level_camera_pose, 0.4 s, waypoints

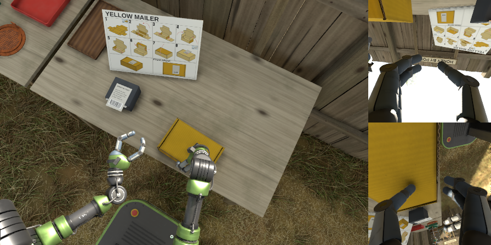R 11 1226 185, -41 91 7, -54 -18 -82, 56, tips 0 -38 146, 12 37 147, -12 34 146. L -185 1174 258, 59 -5 81, -81 -6 59, 31, tips 0 24 145, 12 -23 146, -12 -23 147. Base. Camera 2179, 0 96 27, 100 0 0
R503806296459591507446482418056t500500500i500500500m500500500 L454793315559495581419494559031t500500500i500500500m500500500 B500500500

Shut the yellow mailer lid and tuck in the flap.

R502808296458590503447478418054t500502500 Lm500500499
